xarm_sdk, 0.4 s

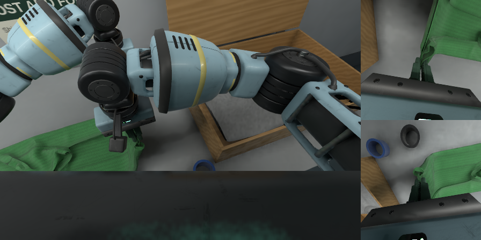R 336 113 195, 0 0 -100, -36 93 0, 3. L 548 185 192, 0 1 -100, -35 94 1, 5. Base. Head 0 57. Camera 137 -1 580, 54 0 -84, 0 -100 0
right.set_servo_cartesian([335.9, 113.1, 195.1, -179.8, 0.0, -159.2])
right.set_gripper_position(26)
left.set_servo_cartesian([547.9, 185.4, 192.0, 179.4, 0.0, -159.8])
left.set_gripper_position(42)
base.move(0.0, 0.0, 0.0)
head.move(0.0, 57.2)

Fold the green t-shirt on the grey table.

right.set_servo_cartesian([335.5, 113.3, 195.0, -179.8, -0.1, -159.2])
right.set_gripper_position(19)
left.set_servo_cartesian([548.1, 185.8, 191.8, 179.5, 0.1, -159.7])
left.set_gripper_position(56)
base.move(-7.4, 18.7, 0.0)
